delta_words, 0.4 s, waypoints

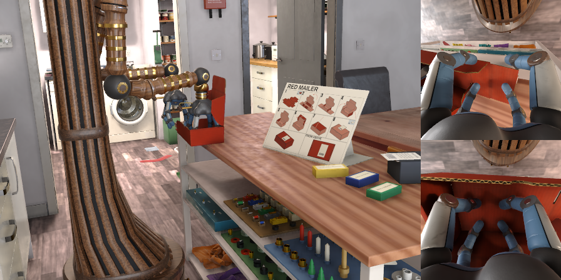R -54 493 2063, 0 100 -1, 45 1 89, 61, tips 0 -43 177, 39 0 177, 0 38 176, -39 0 177. L -186 470 2278, 11 93 -36, -86 27 43, 90, tips 0 55 179, 54 0 179, 0 -55 179, -55 0 179. Base. Camera 512, -1 24 97, 100 5 0

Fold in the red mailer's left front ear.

R down 10 tipaway 1 open 6t500499501i504500502m500505502r496500501 L right 48 up 4 away 4 tipaway 1 tipright 1 close 1t500500500i501500500m500500500r500500500 B500500500
